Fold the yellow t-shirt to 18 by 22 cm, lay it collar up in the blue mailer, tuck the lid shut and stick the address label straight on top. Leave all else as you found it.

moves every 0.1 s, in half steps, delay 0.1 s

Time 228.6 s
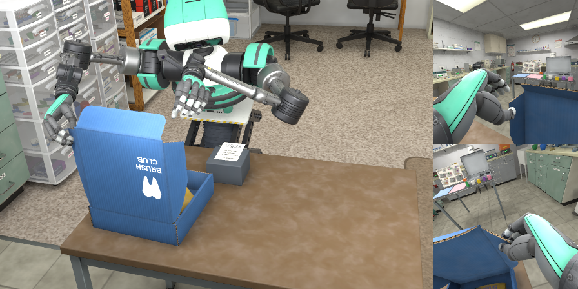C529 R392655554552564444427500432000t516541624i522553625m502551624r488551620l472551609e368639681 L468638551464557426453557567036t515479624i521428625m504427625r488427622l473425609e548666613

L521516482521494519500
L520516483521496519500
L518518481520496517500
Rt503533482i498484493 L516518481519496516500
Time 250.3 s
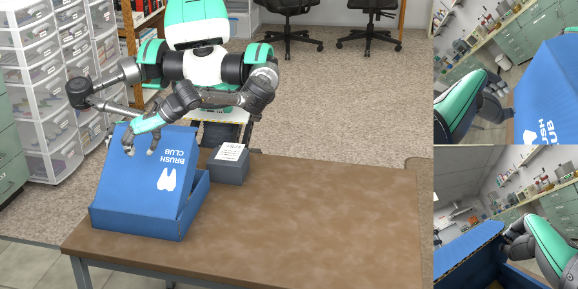C529 R413683592495519402408461498000t515540624i520556625m504550624r487549620l472551609e365675677 L437669556478598501598522500030t515476624i521431625m504431625r488430621l472428609e521656613

L477522507
L495530515
L505534524
L509526519500500500500
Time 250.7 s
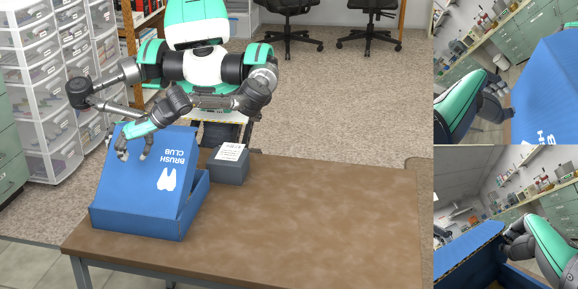C529 R413683592495519402408461498000t515540624i520556625m504550624r487549620l472551609e365675678 L433674558479598500598521498030t515476624i521431625m504431625r488430621l472428609e517658614

L504510507
L500500503
hold
hold
L501504504
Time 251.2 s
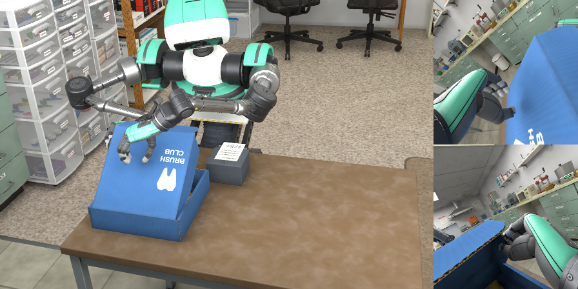C529 R413683592495519402408461498000t515540624i520556625m504550624r487549620l472551609e365675678 L434677560479598500598521498030t515476624i521431625m504431625r488430621l472428609e522662612

L502510509
L502514509
L504510507
L502506506
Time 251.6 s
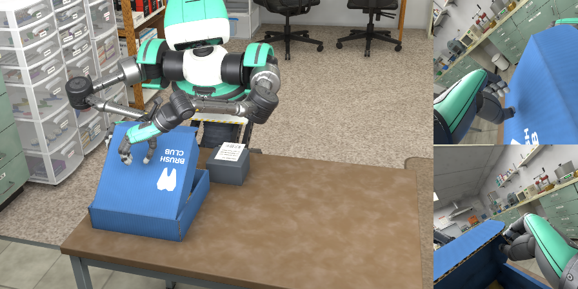C529 R413683592495519402408461498000t515540624i520556625m504550624r487549620l472551609e365675678 L435679561479598500598521498030t515476624i521431625m504431625r488430621l472428609e524664612

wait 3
Rt498510497i500491497m500499500
Rt500501500i500499500m500499500
Rt500499500i500501500m500501500r500501500l500501500
Rt500499500i500501500m500502500r500502500l500502500
Rt499498500i500502500m500503500r500503500l500503500
Rt499497500i500502500m500503500r500504500l500504500
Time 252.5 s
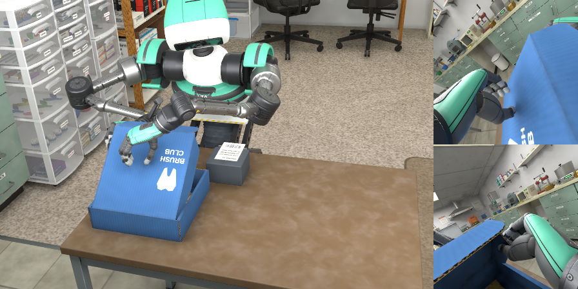C529 R413683592495519402408461498001t516538625i520558626m504551624r487550620l472551609e365675678 L435679562479598500598521498030t515476624i521431625m504431625r488430621l472428609e525665612

Rt499491499i500509499m500511500r500512501l499511500
Rt500487500i501513500m500516501r500516501l499517500
Rt500487500i501512500m500515501l501518500
Ri501506500m500510501r500511500l502510500
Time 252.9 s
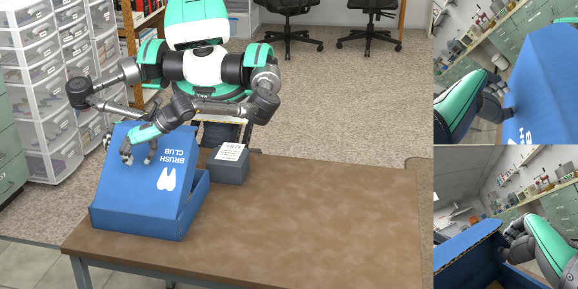C529 R413683592495519402408461497019t515530624i520566625m504562624r487561621l471562609e365675678 L435679562479598500598521498030t515476624i521431625m504431625r488430621l472428609e525665612

Rl501506500
hold
hold
hold
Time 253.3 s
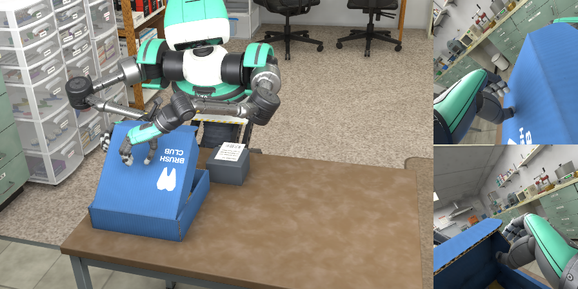C529 R413683592495519402408461497035t515522625i521572625m504572625r487572621l472574609e365675678 L435679562479598500598521498030t515476624i521431625m504431625r488430621l472428609e525665612

R502502506504500499500
R507508515512500495500e497518508
R508512522518500493500e498530513
R507516523520500493500e498530513 Le504494499
R507512520519500494500e498518510 Lt501500501
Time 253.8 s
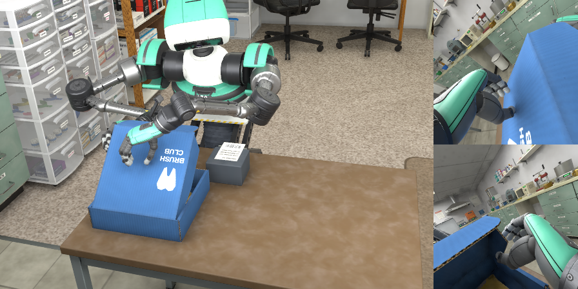C529 R414685594495526404407464495035t515522625i521572625m504572625r487572621l472575609e365678679 L435679562479598500598521498030t515476624i521431625m504431625r488430621l472428609e525665612

R506510519519500494500
R500506516516498497500
R496502511513498500500
R484498509511496504500
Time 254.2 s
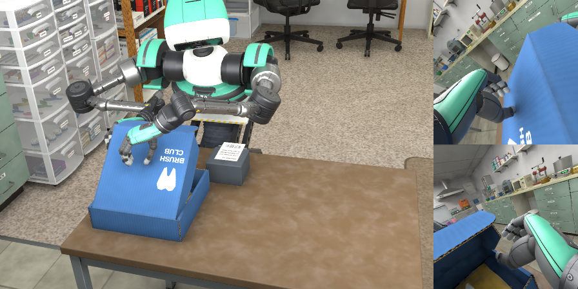C529 R415688599497539408406468490035t515522625i521572625m504572625r487572621l472575609e364680681 L435679562479598500598521498029t515475625i521431625m504431625r488430621l472428609e526664612

R469496511512494508500 Lt501501500
R458492513510490512500
R455490512508488512500 Lt501502499
R465492509505492509500
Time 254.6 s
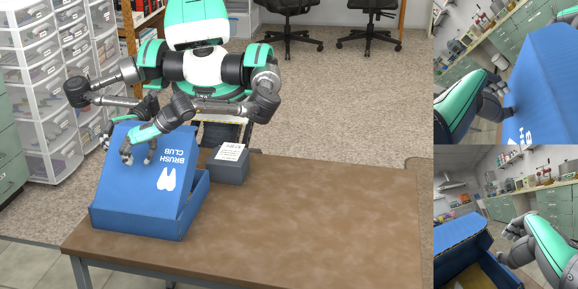C529 R409688601498546411408464483035t515522625i521572625m504572625r487572621l472575609e360677689 L435679562479598500598521498029t515475625i521431625m504431625r488430621l472428609e526664612

R484496506502496506500
L500500500
hold
hold
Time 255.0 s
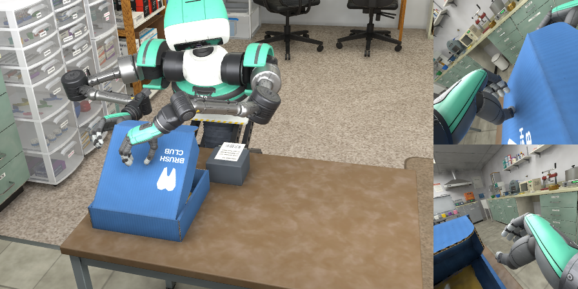C529 R405687602500548412411460478035t515522625i521572625m504572625r487572621l472575609e357675696 L435680562479598500598521498030t515476624i521431625m504431625r488430621l472428609e526664612

R490492498504496505500t500495500i500505500m500505500r500505500l500504500 L500502503t500501501
R479484497508492509500t500492500i500508500m500508500r500507500l500507500 L502506506
R475476498510490512500t500493500 L504508507
R480476499512488514500 L502510509
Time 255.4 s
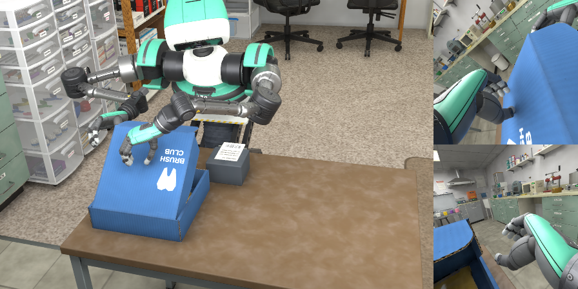C529 R402685601501552414413458474046t515517625i521577625m504577625r487578621l472580610e356673699 L435680562479598500598521498029t514475624i521431625m504431625r488430621l472428609e526664612

R485474497513486515500i500501500 L501512507
R486474499514486517500 L504514507t502502501
R489472499514484517500 L504512507
R493470498516484518500 L502512509
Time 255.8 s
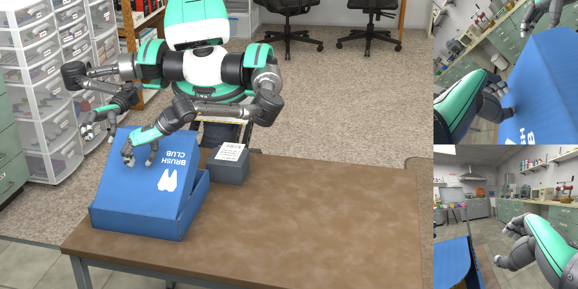C529 R399680601502560420422451461050t515514625i521579625m504580625r487579621l472581610e354669706 L435682564479598500598521498029t514475625i521431625m504431625r488430621l472428609e528666612

R500466500514484519500 L502514509t502502500
R508464501517484520500 L502514509t502502500
R521462500517482520500e500476494 L504512507
R531460499518480521500 L502512506t502502500
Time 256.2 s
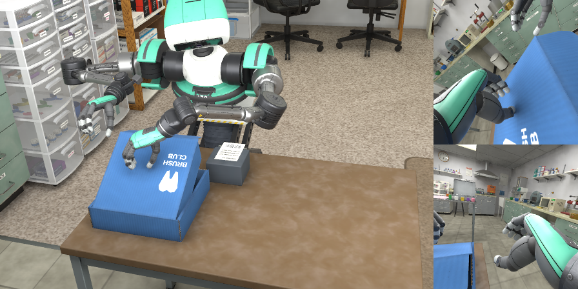C529 R399674601502569428434447447050t515514625i521579625m504580625r487579621l472581610e354665709 L436685566479598500598521498030t515476625i521431625m504431625r488430621l472428609e530669612

R544460502518480521500 L502512506
R551464504518482521500 L501512507
R556474504517484520500 L502510506
R559484504516484518500 L501510504
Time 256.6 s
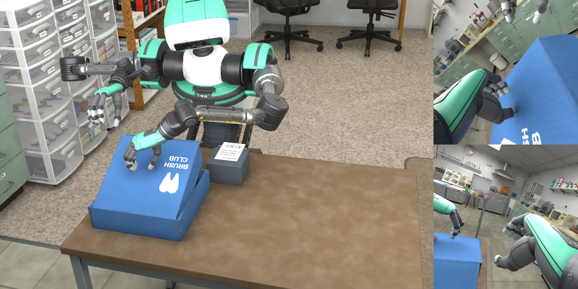C529 R408667602500578438451446432050t515514625i521579625m504580625r487579621l472581610e355660704 L436687567479598500598521498030t515476624i521431625m504431625r488430621l472428609e532670612

R569496509516484518500e514478446
R581506514516484518500e520474438
R591514519514484517500e531474429
R595516521513484515500
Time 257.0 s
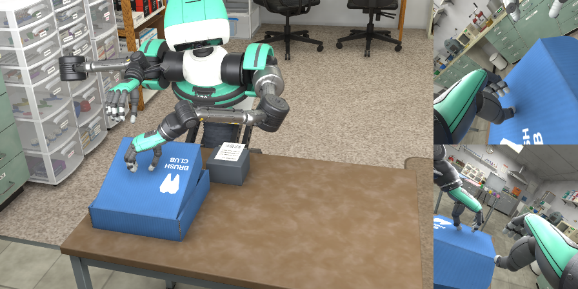C529 R423667605495585447467448421050t515514625i521579625m504580625r487579621l472581610e358656692 L436688567479598500598521498030t516476624i521431625m504431625r488430621l472428609e532671612

R591520522512488514500 L501500502
R582524519509492511500
R570530516507494508500
R558536516504494505500e538496452
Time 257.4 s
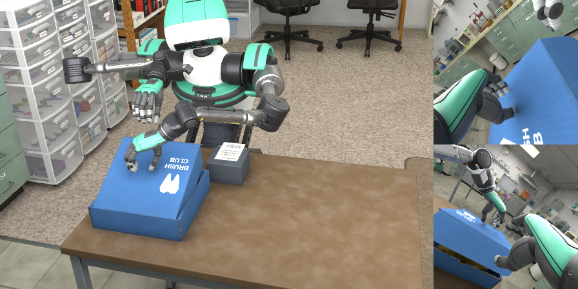C529 R441672609491588452478452415050t515514625i521579625m504580625r487579621l472581610e367652676 L436688567479598500598521498030t516476624i521431625m504431625r488430621l472428609e533671612

R550544515503496503500e533500458
R543548513
R536552511503498500500 Lt500501501
R529548509
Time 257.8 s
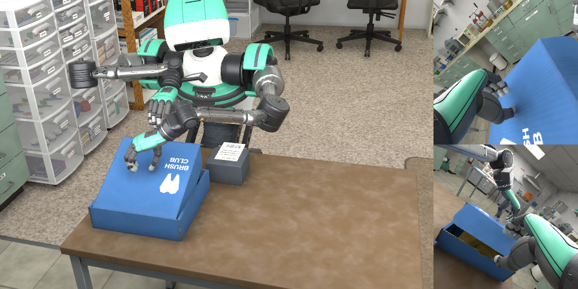C529 R451681612490588454481453414050t515514625i521579625m504580625r487579621l472581610e375652666 L436688567479598500598521498030t516476624i521431625m504431625r488430621l472428609e533671612

R518530506
Lt500501500
hold
hold
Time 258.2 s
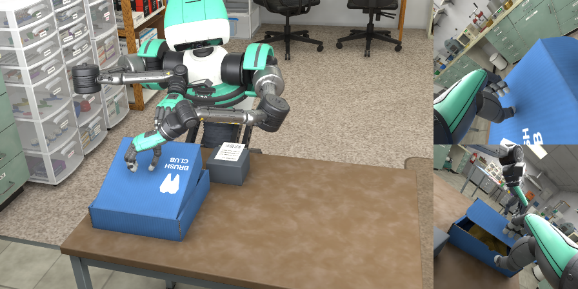C529 R454687613491588454481453414050t515514625i521579625m504580625r487579621l472581610e378655662 L436688567479598500598521498030t515476625i521431625m504431625r488430621l472428609e533671612

hold
hold
R498498501
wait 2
R500500500
Lt499501500
hold
R500504497498500501500 L498502494t499501499
R498508494 L495506485
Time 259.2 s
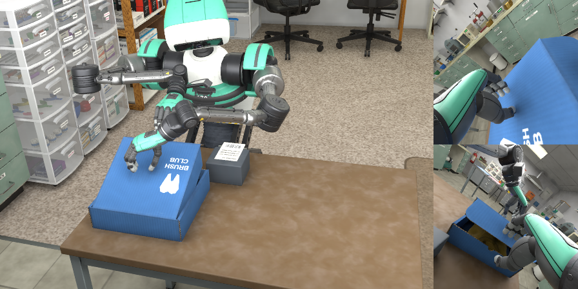C529 R454686613491588454481453413050t515514625i521579625m504580625r487579621l472581610e378655662 L436688567479598500598521498030t515476625i521431625m504431625r488430621l472428609e533671612

R498510491497500500500 L494506481
R496512493496500501500 L493506482t500499500
R496514493 L494506484
R498516491496500501500 L496506483
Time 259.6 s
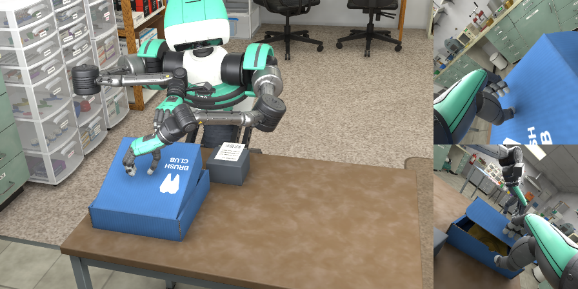C529 R454689611490587453482451414050t515514625i521579625m504579625r487579621l472581610e377656662 L435690564479598500598521498031t515477624i521431625m504431625r488430621l472428609e529671612

R498520491e500504500 L494508481
R498522491496500501500m501500500e502504499 L494508481
R496522490496500501500e502506499 L495506485
R496522490496500501500 L496506490
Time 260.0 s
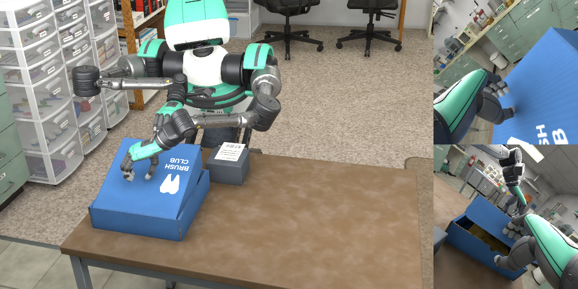C529 R453692610489586450482449416050t515514625i521579625m504579625r487579621l472581610e377657662 L434692560479598500598521498030t515476624i521431625m504431625r488430621l472428609e525670612

R498520489496502501500
R497520487496502501500 L499502498
R495518488497500500500
R495516488497500500500 L501502502
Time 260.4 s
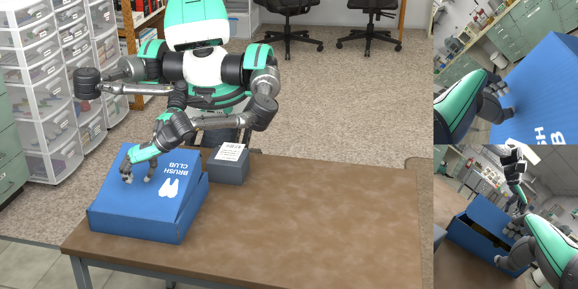C529 R453696607488584447482446418050t515514625i521579625m505579625r487579621l472581610e378659661 L434693559479598500598521498030t515476624i521431625m504431625r488430621l472428609e524670612

R495512488496500501500m499501501
R498512489496500501500 L501502502
R498510489497500500500 Lt501501501
R498508491497500500500
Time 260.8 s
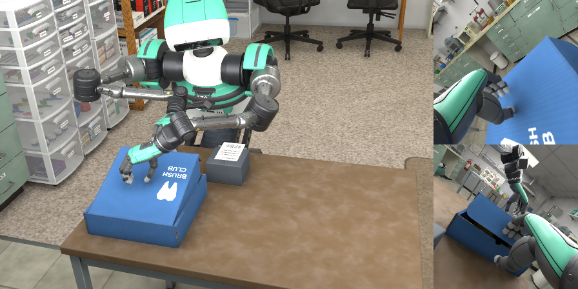C529 R452699605488583445483444419050t515514625i521579625m504579625r487579621l472581610e378661662 L434693559479598500598521498029t514475624i521431625m504431625r488430621l472428609e524670612

R498508491497500500500 L500502500
R498508491497500500500
Rm500503500 Lt502501500
hold
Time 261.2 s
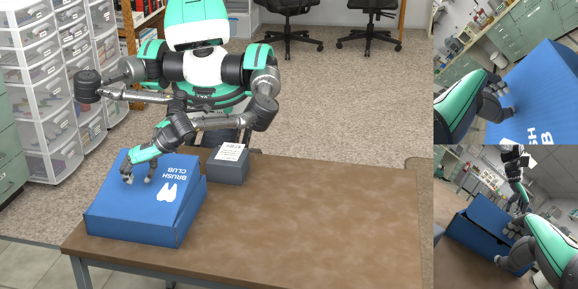C529 R451701603488581443483442420049t515514625i521579625m504578625r487579621l472581610e378662662 L434693559479598500598521498029t514475625i521431625m504431625r488430621l472428609e524671612

hold
R499498498 L502498496500492500500t502502500
L501494489500482500500
R500498500m501502501 L501492483500476500500
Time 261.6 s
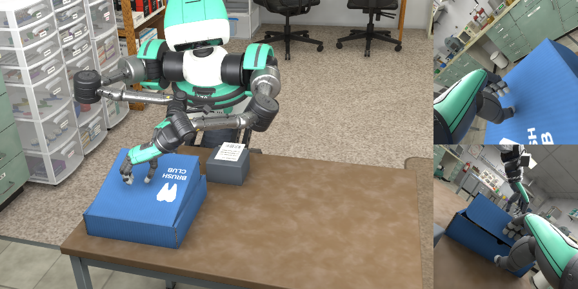C529 R451701603488581443483442421050t515514625i521579625m504579625r487579621l472581610e378662662 L434693558479598500598521500030t515475624i521431625m504431625r488430621l472428609e525671612

R500498500 L501490480500474500500t500500501
L501490480500472500500t499499500e517488498
R500498500m500501500 L501490480498470501500
L500492479498468501500
